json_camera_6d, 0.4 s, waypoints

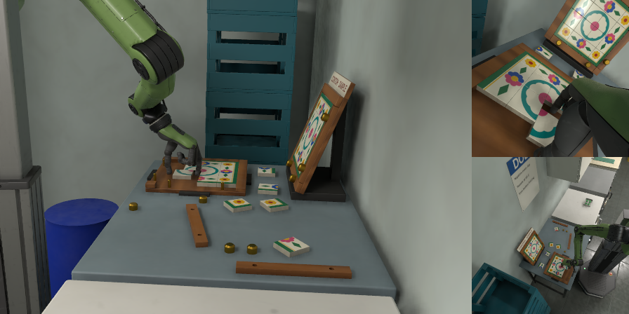R -148 38 1356, -4 96 28, 100 5 -3, 42, tips 15 8 124, 15 85 125, 6 43 73, -10 40 64. Base. Camera 1283, 3 -96 -27
{"arm": {"position": [-0.148, 0.038, 1.356], "rotation": [0.042, -0.279, 0.959, 0.998, 0.048, -0.030], "gripper": 0.042, "thumb": [0.015, 0.008, 0.124], "index": [0.015, 0.085, 0.125], "middle": [0.006, 0.043, 0.073], "ring": [-0.010, 0.040, 0.064]}, "base": [0.000, 0.000, 0.000]}

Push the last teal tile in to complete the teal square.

{"arm": {"position": [-0.157, 0.025, 1.349], "rotation": [0.039, -0.280, 0.959, 0.999, 0.043, -0.028], "gripper": 0.042, "thumb": [0.014, 0.008, 0.124], "index": [0.015, 0.086, 0.125], "middle": [0.006, 0.043, 0.074], "ring": [-0.010, 0.040, 0.065]}, "base": [0.000, 0.000, 0.000]}
